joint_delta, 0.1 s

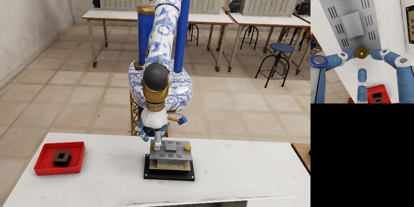R joints -3 26 -19 102 10 54 37, 503 -94 153, -1 0 -100, 53 -85 -1, 38, tips 0 -27 147, 24 13 146, -24 14 146. Torso joints 573. Base. Camera 1026 -203 703, -79 16 -59, 18 98 3

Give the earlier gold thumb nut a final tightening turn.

R503513504510506478496499t500501500i499500500m501500500 B500500500
